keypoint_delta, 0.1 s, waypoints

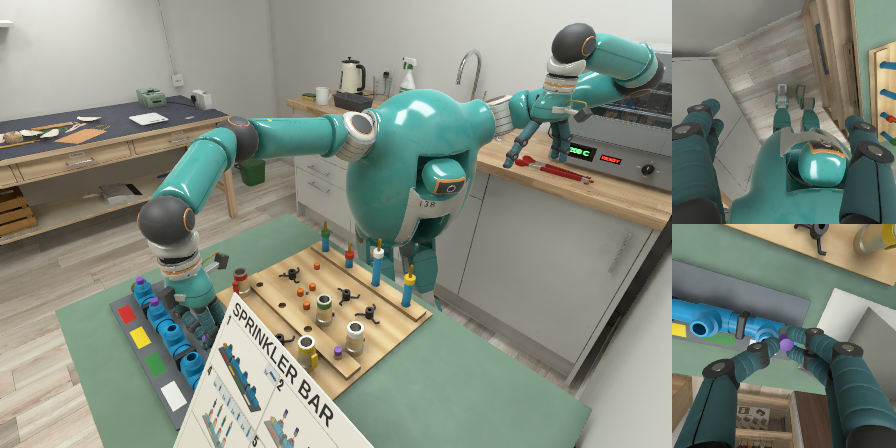R -224 509 431, 6 100 -3, 88 -7 -48, 5, tips 0 -12 145, 12 11 146, -12 10 146. L 460 305 775, 0 100 0, -94 0 -34, 126, tips 0 75 145, 12 -74 147, -12 -74 147. Base. Camera 635, 1 53 84, 100 -2 0

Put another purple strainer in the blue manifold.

R483495489503500496494500502t500506498i500496499m500495498 L499500500501500501501499500 B500500500
